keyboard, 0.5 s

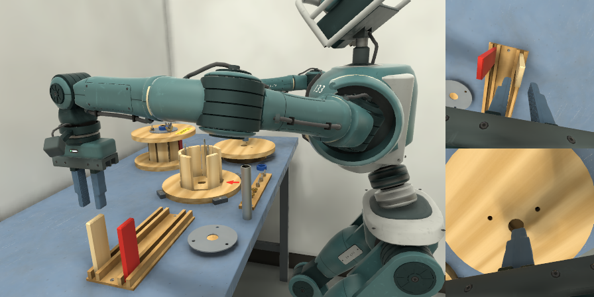R 79 344 1332, 0 100 0, 73 0 69, 0. L -263 260 581, -1 100 0, -95 -1 32, 28. Base. Camera 424, -1 28 96, 100 5 0

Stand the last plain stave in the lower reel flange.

L> f37 x3
